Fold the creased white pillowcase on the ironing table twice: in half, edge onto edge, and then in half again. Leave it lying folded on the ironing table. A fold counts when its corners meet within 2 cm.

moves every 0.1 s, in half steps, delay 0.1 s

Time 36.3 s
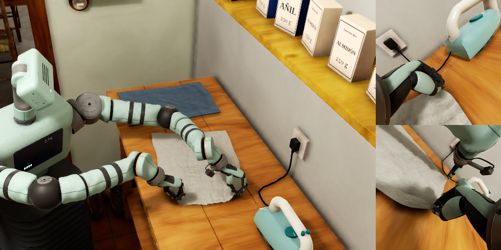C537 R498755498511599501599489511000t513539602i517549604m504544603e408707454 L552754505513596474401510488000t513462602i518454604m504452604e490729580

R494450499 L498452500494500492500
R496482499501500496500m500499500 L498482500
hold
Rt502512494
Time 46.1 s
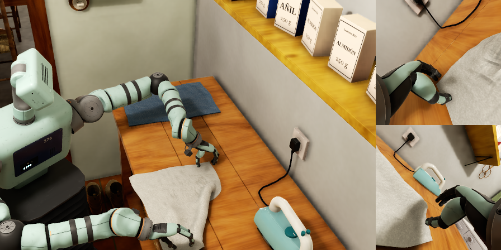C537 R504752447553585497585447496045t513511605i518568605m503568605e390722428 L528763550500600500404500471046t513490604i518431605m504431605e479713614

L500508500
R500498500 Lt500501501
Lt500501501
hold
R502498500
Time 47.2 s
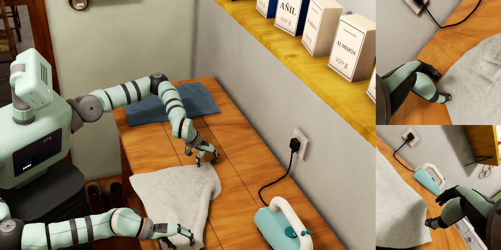C537 R505752447553585497585447496046t513510605i518568605m503568605e391722429 L528763549500600500404499471045t512489605i518431605m504431605e479713613

R488468524501494511500 L492508500t500499499i500502500
R480464540501492513500 L490508500t500496500i500505500m500505500
R471468557500492515500 L490508500t500496500
R466474572502490515500 L490506498t500496500i500508500m500507500
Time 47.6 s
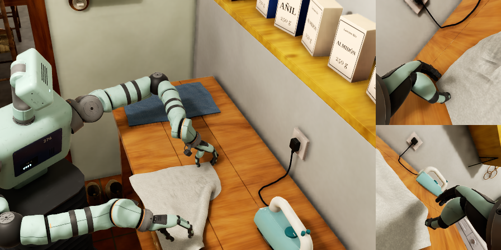C537 R503746452547588500588453499046t513510605i518568605m503569605e391714429 L527763549500600499404499471042t512486604i518432605m504433605e479713614

R462482579502490515500e504466507 L490508498t500497500i500505500
R461486583502490515500e506468510 L492508500t500495500i500507500m500505500
R460490585503490513500e509474513 L490508500t500498501i500511500m500505501
R460494585503490513500 L490508498t500496500i500513499m500504500
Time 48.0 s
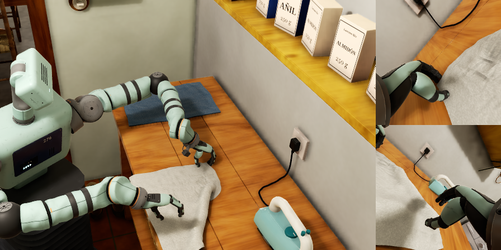C537 R494742469536593505593463505046t513510605i518568605m503569605e392706430 L526763549500600499404500471032t513482604i518435606m504440605e479713614

R460496585502490515500 L490508498t500493500i500508499m500505500
R460498585502490515500 L490508498t500495500i500508499m500506499
R458500584502490515500 L490508500t500493501i500505500m500505500
R460504585502490515500 L492506500t500499501i500504500m500505500
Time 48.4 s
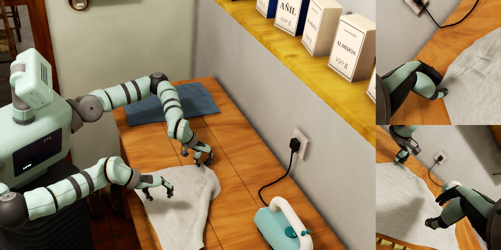C537 R485742488526596508596473512046t513510605i518568605m503569605e395702434 L524763548500600499404500471018t512475604i518445605m504446605e479713613

R460506585502492515500 L492508500t500498500i500505500m500504500
R460508585502492515500 L494508499t500497500i500505500m500505500
R463512582502490515500 Li500505500m500505500
R465514576503490513500 Li500506500m500505500
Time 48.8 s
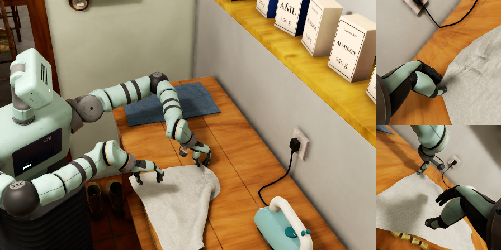C537 R476744507515598511597484518046t513510605i518568605m503569605e400698441 L523763548500600499404500471008t513471604i518449606m504451605e479712613

R468516564503490513500 L496506499t500496500i500508499m500505500
R474518553503490513500e517498531 L496504499t500496500i500508499m500505500
R483514535501492511500e513500524 L496502499t500495500i500509498m500505500
R489510520502494509500 L496500501t500499500i500508498m500506500
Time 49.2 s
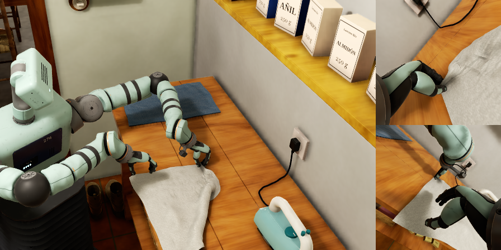C537 R469748522503599513597493525046t513510605i518568605m503569605e404698449 L523762548500600499404500471002t512469605i518453606m504456606e479712613

R494504509 L496500501t501494498i499506498m500503498
Lt501484495i498511496m500506497
Lt502476491i497515493m501508495
Lt503475490i498515493m501509495
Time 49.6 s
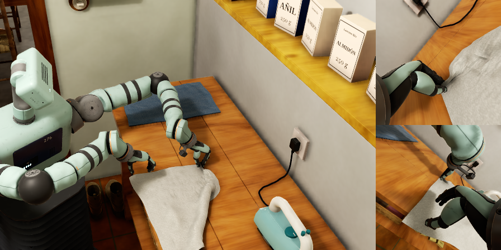C537 R468750525499599514596497527046t513510605i518568605m503569605e405698450 L523762548500600499404499471000t512470605i518457606m503458606e479712613

R498498500
Lm499510495
Li497516493
R498500500
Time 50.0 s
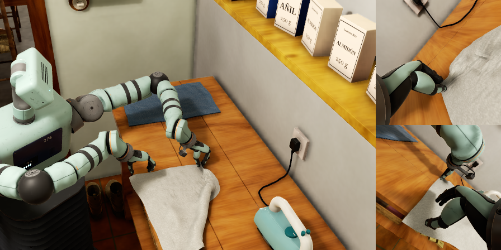C537 R468750525499599514596497527046t513510605i518568605m503569605e405698450 L523762548500600499404499471000t512468605i518457606m504457606e479712613

hold
Lt503476490
hold
hold
R501498502 L503496503
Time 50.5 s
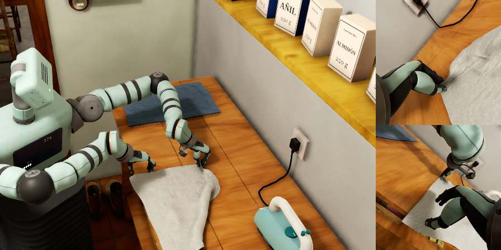C537 R468750525499599514596497527046t513510605i518568605m503569605e405699450 L523762548500600499404499471000t512469605i519458606m502458606e479712613

R506500508 L511494505
R513500514 L521492507
R518502519500498500500 L529490509
R521502522 L534490513
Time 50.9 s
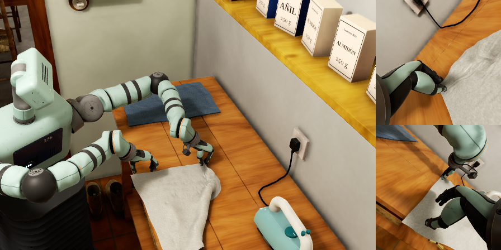C537 R471751527499599514596497528046t513510605i518568605m503569605e406699452 L527762549499600499404499471000t512469605i519458605m501458606e479712613

R523504522 L536492513
R521504522 L534494511
R520502519 L533496510
R515500514500498498500 L525496508
